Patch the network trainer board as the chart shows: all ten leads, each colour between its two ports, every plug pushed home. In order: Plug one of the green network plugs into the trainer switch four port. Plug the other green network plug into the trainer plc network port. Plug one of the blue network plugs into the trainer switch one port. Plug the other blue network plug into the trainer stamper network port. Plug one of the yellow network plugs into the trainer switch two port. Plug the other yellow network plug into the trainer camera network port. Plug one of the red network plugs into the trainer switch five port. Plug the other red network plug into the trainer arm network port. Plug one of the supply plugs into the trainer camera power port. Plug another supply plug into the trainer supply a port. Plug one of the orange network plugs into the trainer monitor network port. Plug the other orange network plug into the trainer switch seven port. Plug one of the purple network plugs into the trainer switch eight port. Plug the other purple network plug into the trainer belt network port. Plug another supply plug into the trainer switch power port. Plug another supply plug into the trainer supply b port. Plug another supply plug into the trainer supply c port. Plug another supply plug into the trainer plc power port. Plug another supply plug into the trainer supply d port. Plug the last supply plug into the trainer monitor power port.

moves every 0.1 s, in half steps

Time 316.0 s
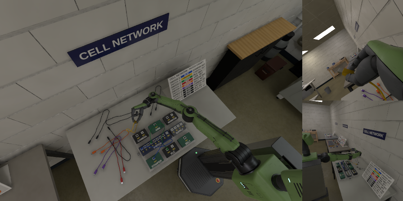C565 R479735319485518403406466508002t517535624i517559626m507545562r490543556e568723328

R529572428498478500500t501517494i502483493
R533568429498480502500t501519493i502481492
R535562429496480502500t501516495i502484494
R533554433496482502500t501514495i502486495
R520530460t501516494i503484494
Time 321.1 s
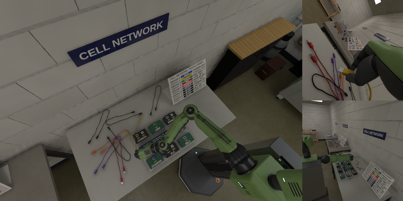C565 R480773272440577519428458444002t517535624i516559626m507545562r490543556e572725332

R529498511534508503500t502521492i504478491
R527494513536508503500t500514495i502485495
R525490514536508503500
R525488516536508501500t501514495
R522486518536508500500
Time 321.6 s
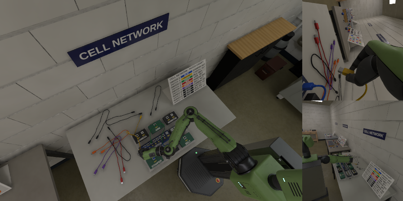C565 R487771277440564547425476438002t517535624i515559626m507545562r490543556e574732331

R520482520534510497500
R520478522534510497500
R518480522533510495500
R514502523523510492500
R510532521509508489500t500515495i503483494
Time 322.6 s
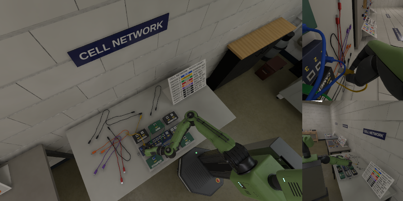C565 R493783287454560565417497444002t517535624i516559626m507545562r490543556e579746328

R502544504490502495500
R500538502494500495500
R498532500496500496500
R498526500496500496500t500516495i503483494
R498520500t500520493i503481492
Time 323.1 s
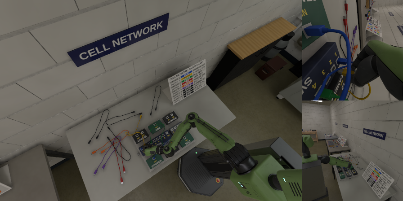C565 R493793287457566561417497444003t517534624i516558626m507545562r490543556e582751327

R498514500t501523491i504478490
Rt502527489i505476489
Rt502530487i505474487
Rt503532486i506471485
hold
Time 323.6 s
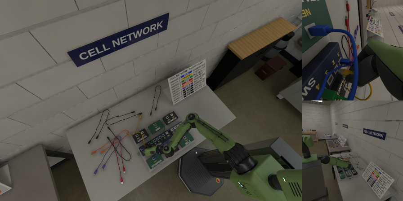C565 R493794287457567561417497444002t516534625i516557625m507545562r490543556e582752326

R494506497502504498500
R490512495505508494500
R493512493
R494510495500502498500
R498508500500500498500
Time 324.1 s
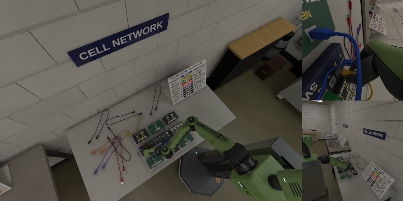C565 R492796287461567563415500447002t516533625i516556625m507545562r490543556e583758322

R498508502
hold
hold
R498504500
hold
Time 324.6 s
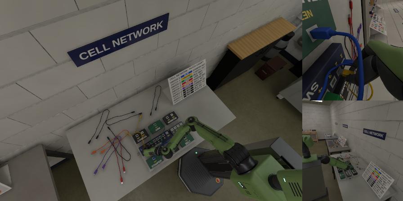C565 R492797287461567563415501447002t516533625i516557625m507545562r490543556e583758322

hold
R500504498
R502504496
R503504494500500498500
R503506494
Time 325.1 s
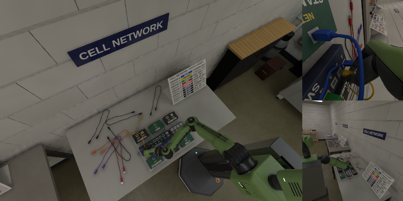C565 R493797286461567563415501447002t515533625i516557625m507545562r490543556e583759321

hold
hold
hold
hold
R504508500
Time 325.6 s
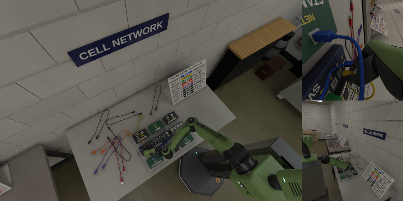C565 R493797286462567563415501447002t515534625i516557625m507545562r490543556e583759321

R506512501498500498500t504535483i506468483
R506516503t505536483i507467482
R503520506
R503520506
R505520507500500496500
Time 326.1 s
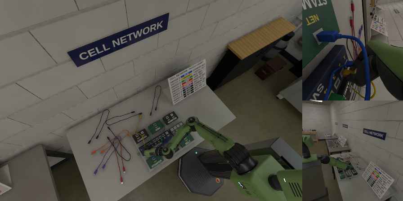C565 R494799285461568562416501446001t515535624i516558626m507545562r490543556e584759322

R505524509
R503526510
R503526510
R501526508500502496500
hold
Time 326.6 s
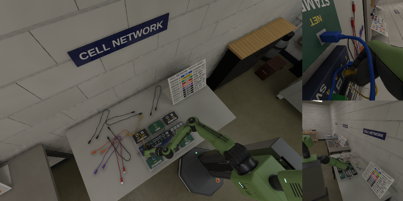C565 R494800285461569562416501446001t512536624i516559626m507545562r490543556e584760321

R501524510
hold
hold
R503524512
R503526512
R503526512
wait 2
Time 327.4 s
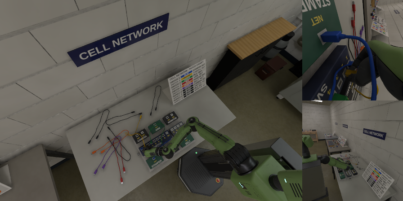C565 R494800285461569561416501446000t511537623i515560626m507545562r490543556e584759322

R501512506
R502502502502502498500t508532485
R500502500t507531485i507465482
R502502500
hold
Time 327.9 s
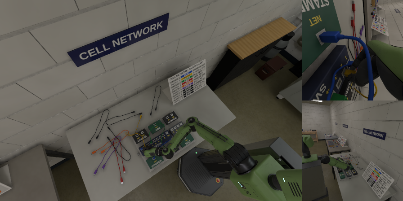C565 R494799285462569562416502446001t513537624i516560626m507545562r490543556e584760321

Rt506531486i507466483
R502504502t506532485i507465482
R504510504t507533484i508464481
R505514509500500498500
R505518511
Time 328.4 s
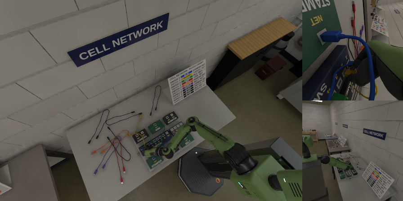C565 R494800285461569562416501446000t512537624i515560626m507545562r490543556e584759322

R505520511
R505522511500502496500
R503524512
R503526512
R503528510
hold
